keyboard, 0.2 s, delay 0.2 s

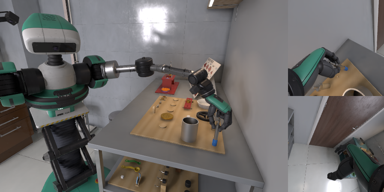R -365 118 363, 4 100 -4, 66 -5 -75, 79, tips 15 0 124, 24 93 126, 7 94 125, -10 40 66, -21 39 60. L 302 350 579, 1 100 0, -84 1 55, 8, tips 15 -36 124, 24 -59 125, 6 -59 125, -10 -40 62, -21 -39 55. Base. Camera 447, 0 35 94, 100 0 0

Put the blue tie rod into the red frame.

L> r9 x8 ring 0 0 -1 little 0 -1 -1
